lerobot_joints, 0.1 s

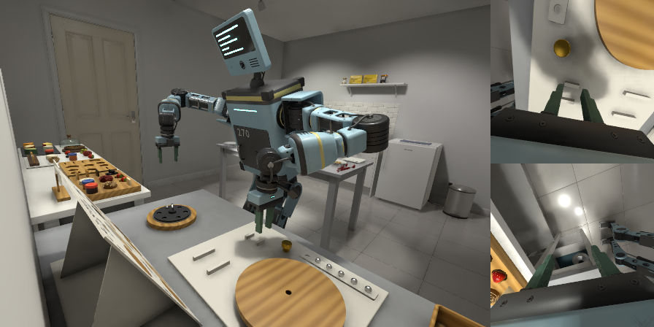R joints 129 56 -124 120 -89 69 150, 412 -281 937, 0 0 -100, -100 -1 0, 70. L joints 93 79 -93 115 79 -74 -48, 381 416 874, 0 -1 -100, 100 8 -1, 34. Torso joints 462. Base. Camera 845 875 1237, -62 -75 -25, -78 62 5
{"right_j1.pos": 129.1, "right_j2.pos": 56.4, "right_j3.pos": -124.4, "right_j4.pos": 119.8, "right_j5.pos": -89.2, "right_j6.pos": 69.3, "right_j7.pos": 149.6, "right_grip.pos": 64, "left_j1.pos": 93.3, "left_j2.pos": 79.2, "left_j3.pos": -93.4, "left_j4.pos": 115.2, "left_j5.pos": 79.2, "left_j6.pos": -73.9, "left_j7.pos": -47.6, "left_grip.pos": 30, "t1.pos": 462.0, "forward.pos": 0.0, "left.pos": 0.0, "turn_left.pos": 0.0}

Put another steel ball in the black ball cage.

{"right_j1.pos": 129.1, "right_j2.pos": 56.4, "right_j3.pos": -124.4, "right_j4.pos": 119.8, "right_j5.pos": -89.2, "right_j6.pos": 69.3, "right_j7.pos": 149.6, "right_grip.pos": 64, "left_j1.pos": 91.6, "left_j2.pos": 86.1, "left_j3.pos": -92.9, "left_j4.pos": 113.8, "left_j5.pos": 80.6, "left_j6.pos": -71.8, "left_j7.pos": -56.0, "left_grip.pos": 30, "t1.pos": 462.0, "forward.pos": -0.1, "left.pos": 0.2, "turn_left.pos": 0.0}
